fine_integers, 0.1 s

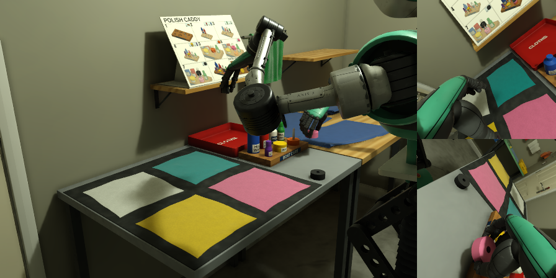R 485 -332 899, 26 0 -96, 1 100 1, 45, tips 15 15 124, 21 75 125, 4 75 125, -13 69 121, -27 72 110. L 522 85 1136, 0 0 -100, -100 0 0, 96, tips 15 12 123, 21 -106 124, 4 -106 125, -13 -107 122, -28 -104 102. Base. Camera -217 1057 1365, 65 -70 -30, -74 -67 -3
48499,-33170,89916,187,28755,86,4493,1495,1512,12440,2110,7469,12522,362,7541,12536,-1277,6885,12142,-2729,7158,10953,52196,8487,113624,-22203,22193,-40,9600,1512,1201,12309,2106,-10570,12422,401,-10624,12528,-1250,-10686,12156,-2811,-10442,10219,0,0,0

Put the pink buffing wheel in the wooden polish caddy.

49463,-33156,92178,171,28771,102,3027,1585,2731,12309,2027,6773,12422,388,7044,12434,-1280,6878,12146,-2722,7142,10952,52193,8498,113602,-22203,22192,-40,9600,1512,1200,12309,2106,-10570,12422,401,-10625,12528,-1250,-10687,12156,-2811,-10442,10219,-5,0,0
